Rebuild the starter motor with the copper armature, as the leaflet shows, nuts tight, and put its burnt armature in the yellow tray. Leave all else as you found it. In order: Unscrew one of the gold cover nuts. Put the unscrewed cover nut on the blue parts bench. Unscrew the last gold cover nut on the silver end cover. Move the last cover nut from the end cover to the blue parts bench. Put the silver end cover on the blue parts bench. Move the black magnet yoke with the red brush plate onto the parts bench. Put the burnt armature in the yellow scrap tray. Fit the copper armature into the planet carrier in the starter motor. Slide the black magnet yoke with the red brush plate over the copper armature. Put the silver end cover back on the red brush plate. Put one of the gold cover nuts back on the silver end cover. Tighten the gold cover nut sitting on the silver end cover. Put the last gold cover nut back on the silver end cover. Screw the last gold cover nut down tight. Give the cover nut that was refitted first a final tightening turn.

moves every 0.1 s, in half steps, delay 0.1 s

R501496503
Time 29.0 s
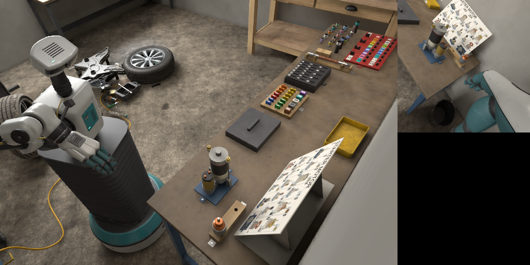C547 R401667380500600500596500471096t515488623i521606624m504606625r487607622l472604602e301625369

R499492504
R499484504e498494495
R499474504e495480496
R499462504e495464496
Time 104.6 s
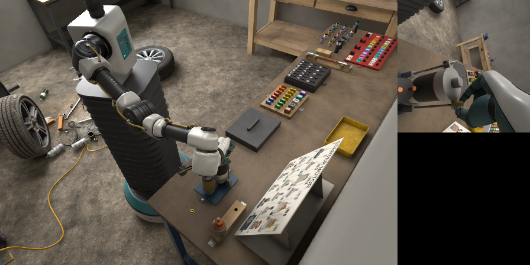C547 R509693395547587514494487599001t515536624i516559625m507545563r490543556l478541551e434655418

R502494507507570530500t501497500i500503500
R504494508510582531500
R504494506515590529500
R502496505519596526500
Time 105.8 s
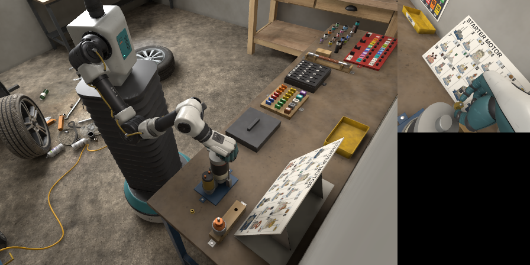C547 R509692395512599495588487455008t515530624i515563625m506543572r490540564l479539558e422688441

R499498504505606498500m500500502
R498498506505610493500
R498498506505612487500
R495498507503612480500
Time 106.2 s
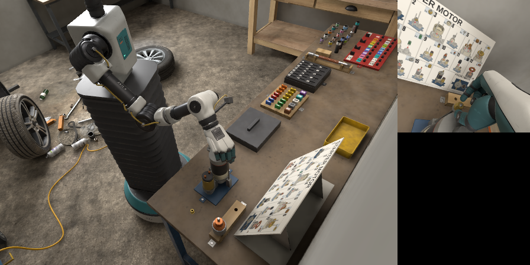C547 R509692395511599491540488409008t515530624i515564625m507543574r490540566l479539559e431687453

R495498507498610474500
R497498509493604472500
R499500510486598472500
R499500510480592472500
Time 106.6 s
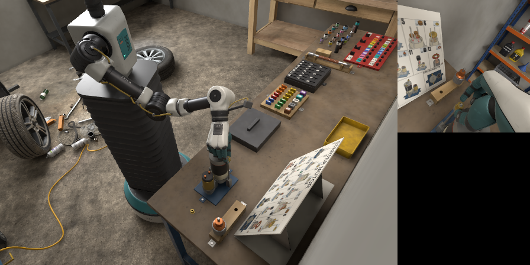C547 R509692396518596480462488409008t515530624i515563625m507543574r490540566l479539559e442679459

R499498510475586474500
R499496508479560482500
R499496504490526492500
hold
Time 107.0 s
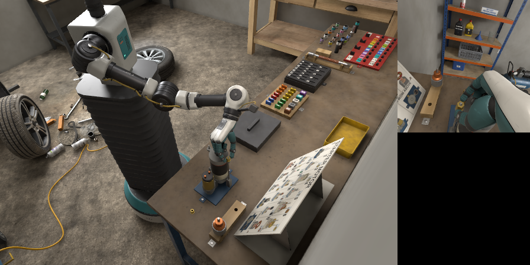C547 R509693396515588455416487447008t515530624i515563625m507543574r490540566l479539559e450667461

hold
Rt500501500i500498500
Rt500504500i500496500
R499496504502496501500i500496500
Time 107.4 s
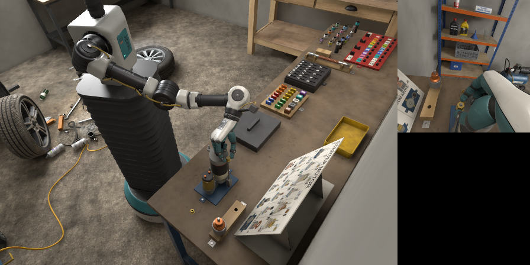C547 R509693396514588454414488450008t515530624i515563625m507543574r490540566l479539559e451666460

R499496504502494501500t500504500i500495500
R497496501504492501500t500499500i500495500
R497496501507482505500t500501500i500499500
R496494499514456513500t501506498i501494498m500500499r500500499l500500499
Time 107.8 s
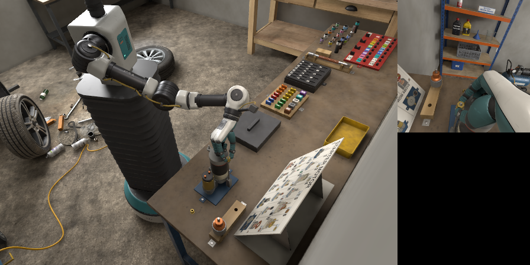C547 R509693396515589456417488446003t515533624i516559626m507543574r490540566l479539559e450668460

R498494495520428522500t501512496i502489495m500500497r500500497l501500497
R498494495521410526500t501514495i502486494
R499494496515402531500i502487495m500500497r500500497l501501497
R501494496509396530500m500500497r500500497
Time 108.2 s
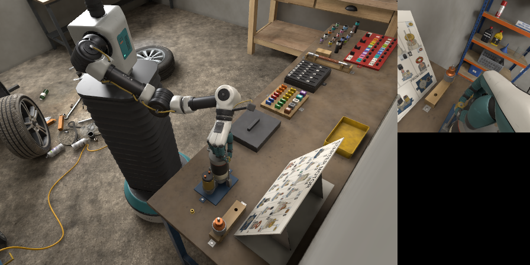C547 R509693396518595477452488413001t515534624i516558625m507543572r490540564l479539557e443677459

R503494499501392528500m500500497l500500498
R500494500496386524500m500500497r500500497l500500498
R499494502492386516500
R499494502492388510500m500500497r500500497l500501498
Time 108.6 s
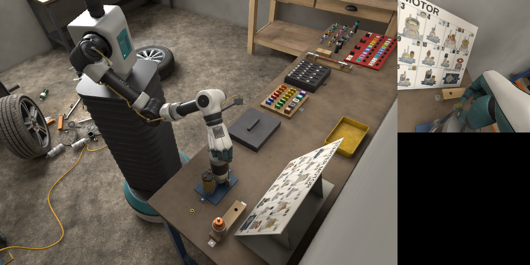C547 R509693395510599491530488405001t515534624i516557625m507544569r491540560l479540554e433685454

R497494501494396506500
R497494501497402503500m500500497r499501498l500501498
R497494501497402501500
R497494501496400501500m500501498l500501499
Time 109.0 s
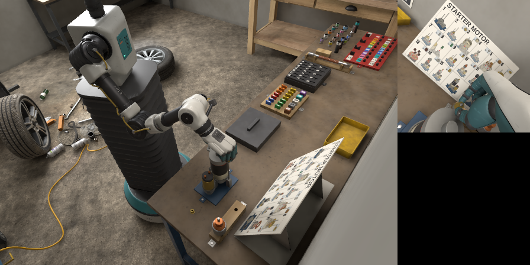C547 R509693395511599494588488454001t516535624i516558625m507544566r490540558l479541552e421688439

R497496503492398499500m500501498r500502499
R497494503486396497500
R497494503483398494500
R495496502481398489500
